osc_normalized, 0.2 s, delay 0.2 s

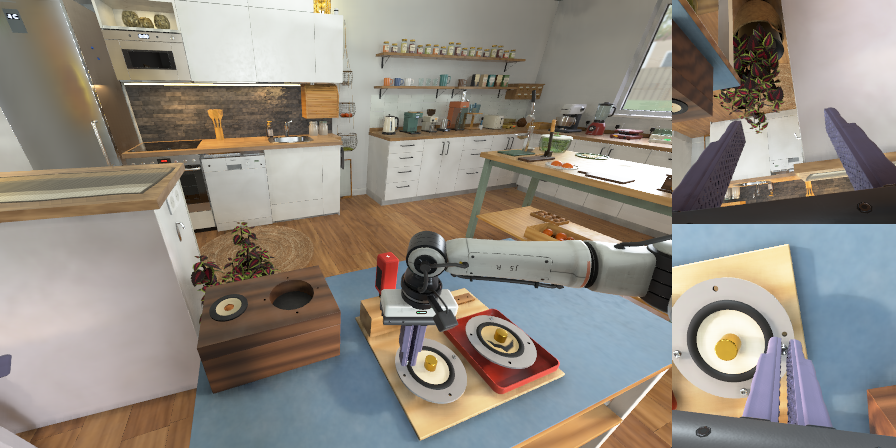R 390 -360 101, 0 0 -100, 50 87 0, 7. L 536 245 307, 74 -20 -64, 26 97 0, 80. Base. Camera 149 -46 598, 77 -45 -45, -50 -87 0

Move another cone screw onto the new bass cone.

[-0.006, 0.003, -0.102, 0.000, 0.000, 0.000, 1.00, 0.000, 0.000, 0.000, 0.000, 0.000, 0.000, -0.25, 0.000, 0.000, 0.000]
